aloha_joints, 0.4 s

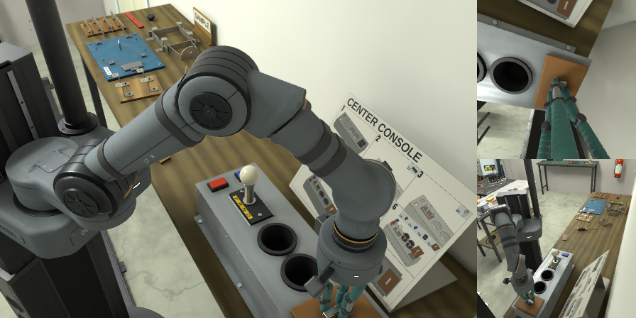R joints 3 -22 41 91 -15 56 -116, 610 125 126, 1 0 -100, 87 50 1, 22. Torso joints 837. Base. Camera 681 -313 831, -40 64 -65, 85 53 -1
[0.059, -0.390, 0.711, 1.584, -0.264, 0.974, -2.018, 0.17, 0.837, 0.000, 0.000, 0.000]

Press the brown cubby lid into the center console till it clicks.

[0.059, -0.390, 0.711, 1.585, -0.264, 0.974, -2.018, 0.27, 0.837, 0.000, 0.000, 0.000]
